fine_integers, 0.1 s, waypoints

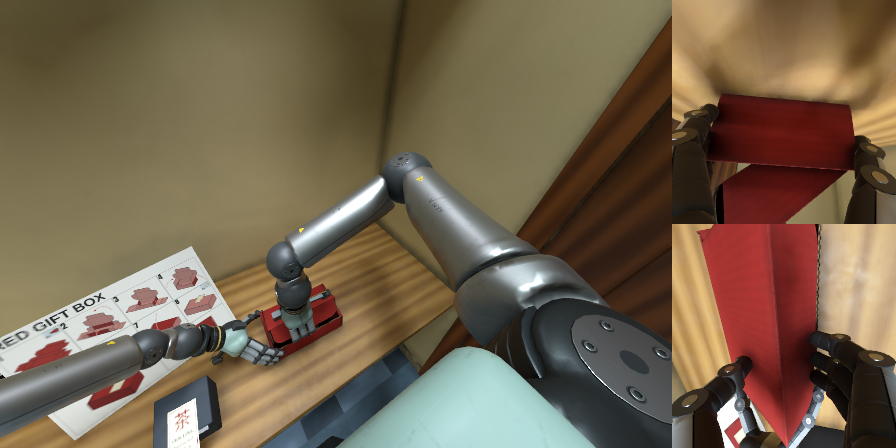R 463 -114 900, 23 -1 -97, -97 2 -23, 59, tips 0 -42 145, 23 34 147, 0 34 147, -23 34 147. L 503 -27 826, -2 -73 -68, 100 -2 -1, 126, tips 0 79 143, 23 -73 147, 0 -78 144, -23 -77 145. Base. Camera 127 -44 1550, 64 -39 -66, -52 -86 0
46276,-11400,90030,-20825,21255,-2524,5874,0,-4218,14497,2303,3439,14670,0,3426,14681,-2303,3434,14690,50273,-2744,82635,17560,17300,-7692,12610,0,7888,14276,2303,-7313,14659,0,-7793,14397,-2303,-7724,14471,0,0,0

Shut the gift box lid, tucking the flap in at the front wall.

46665,-11429,89419,-20564,21009,-2959,5229,0,-3874,14449,2303,2986,14569,0,3025,14580,-2303,3203,14637,50338,-2699,82594,17443,17299,-7654,12414,0,6181,14864,2303,-5940,15052,0,-6758,14783,-2303,-6989,14795,-33,9,0
